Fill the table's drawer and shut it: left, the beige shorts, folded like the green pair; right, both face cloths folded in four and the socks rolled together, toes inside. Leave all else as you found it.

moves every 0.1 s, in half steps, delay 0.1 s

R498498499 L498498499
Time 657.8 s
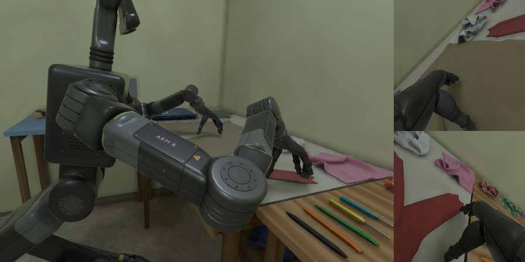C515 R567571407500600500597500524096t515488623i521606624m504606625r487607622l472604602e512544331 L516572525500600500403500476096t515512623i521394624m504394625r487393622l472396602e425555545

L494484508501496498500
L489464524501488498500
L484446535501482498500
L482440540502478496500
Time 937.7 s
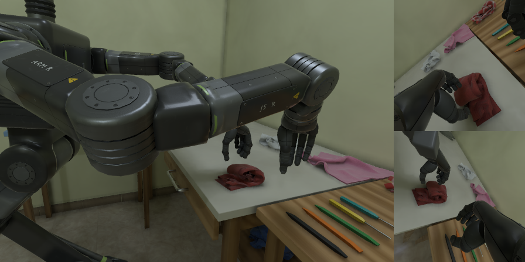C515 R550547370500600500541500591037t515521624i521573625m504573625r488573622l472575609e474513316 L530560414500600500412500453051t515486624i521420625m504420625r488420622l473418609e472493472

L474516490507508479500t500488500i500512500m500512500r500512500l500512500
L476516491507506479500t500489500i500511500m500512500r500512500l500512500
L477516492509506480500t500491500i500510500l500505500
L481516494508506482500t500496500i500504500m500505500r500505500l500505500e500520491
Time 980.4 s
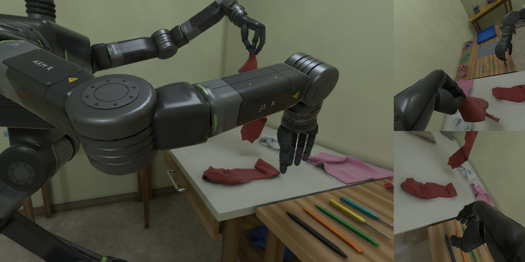C515 R550547370500600500541500591037t515521624i521573625m504573625r488573622l472575609e474513316 L548478465510599490424514564000t513458622i521454624m502452626r487453622l473451609e461471503

hold
hold
hold
B505499500
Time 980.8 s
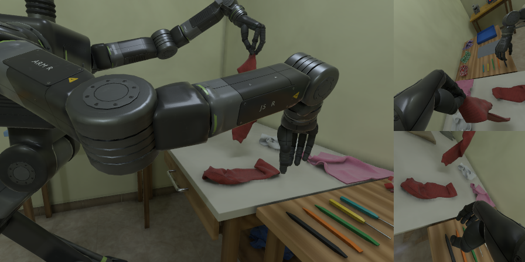C515 R550547370500600500541500591037t515521624i521573625m504573625r488573622l472575609e474513316 L548478466510599490424514564000t513458622i521454624m502452626r487453622l473451609e461471503

B516496499
B530493498
B541491498
B545490498
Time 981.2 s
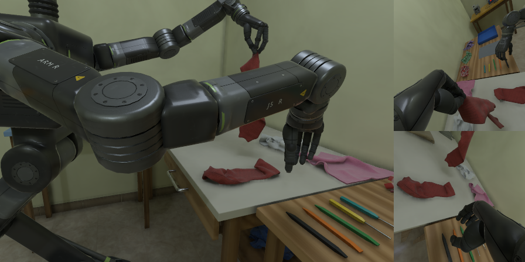C515 R555546369501600500542500591037t515521624i521573625m504573625r488573622l472575609e480513315 L552477465511599490424515564000t513458622i521454624m502452626r487453622l473451609e467471502

B544490498
B536492498
B524495499
B510498500
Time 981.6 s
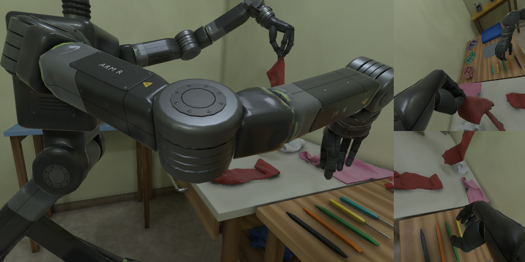C515 R576548366499600500542500591037t515521624i521573625m504573625r488573622l472575609e497513313 L575479462509599490425513564000t513458622i521454624m502452626r487453622l473451609e486471500

hold
hold
hold
hold
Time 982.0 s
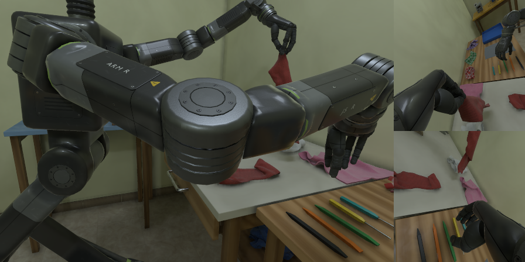C515 R576546366500600500542500591037t515521624i521573625m504573625r488573622l472575609e499513312 L574477462510599490425514564000t513458622i521454624m502452626r487453622l473451609e488471501

hold
hold
hold
hold
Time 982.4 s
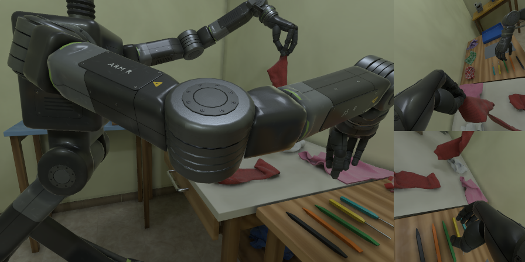C515 R577547366500600500542500591037t515521624i521573625m504573625r488573622l472575609e500513313 L576478462510599490425514564000t513458622i521454624m502452626r487453622l473451609e488471500

hold
hold
hold
R496498505 L499502497499490497500
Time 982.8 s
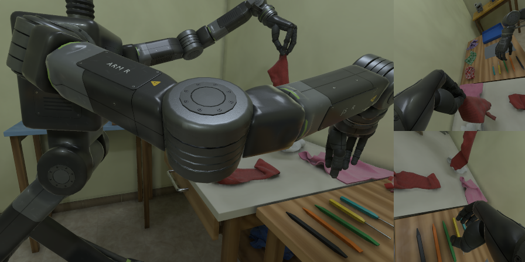C515 R577547366500600500542500591037t515521624i521573625m504573625r488573622l472575609e500513312 L575478462510599490425514564000t513458622i521454624m502452626r487453622l473451609e488471500

R491496509 L502506495500480496500
R489496510 L502510495500476496500
R489496510 L503508493500476496500
R490496508 L503508493500476496500
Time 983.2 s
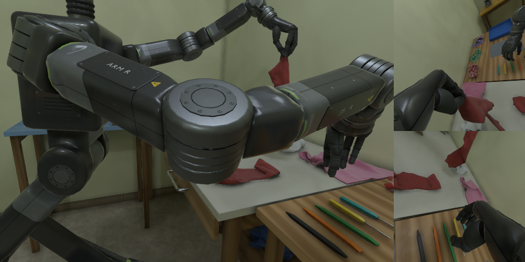C515 R576547368500600500542500591037t515521624i521573625m504573625r488573622l472575609e500513312 L576479461513599491418516556000t513458622i521454624m502452626r487453622l473451609e487472502

R490496508 L504508491500476496500
R491498509 L503508493500474496500
R491498511 L503508493500474496500
R491498511 L503508493500476496500
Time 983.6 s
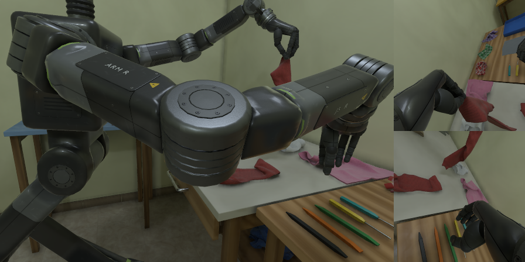C515 R574546369500600500542500591037t515521624i521573625m504573625r488573622l472575609e499513312 L578482459517598494410518540000t513457622i521454624m502452626r487453622l473451609e486473505

R489496510 L506508492501476494500
R490496508 L506508492501476494500
R490496508 L503508493500476496500
R491498511 L503508493500476496500e501490494
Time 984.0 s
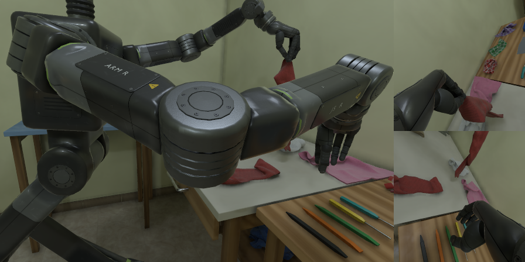C515 R572546371500600500542500591037t515521624i521573625m504573625r488573622l472575609e499514311 L580484458522598498405522524000t513457622i521454624m502452626r487453622l473451609e486473505

R491498511 L503508493500476496500e505490489
R491496511 L504506491500476496500
R489496510 L504510491500476496500
R489496510 L505510494500476496500
